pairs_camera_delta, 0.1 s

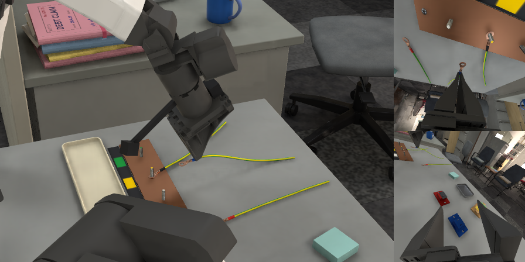R 121 258 648, 38 -22 90, 83 -34 -44, 75. L -2 40 1080, 39 63 67, -45 -51 74, 3. Camera 696, 2 -83 -56

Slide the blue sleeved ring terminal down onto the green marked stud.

L: position x=-27 y=-13 z=+20 rotation rx=-0.2 ry=+4.1 rz=+3.4 grip=-3
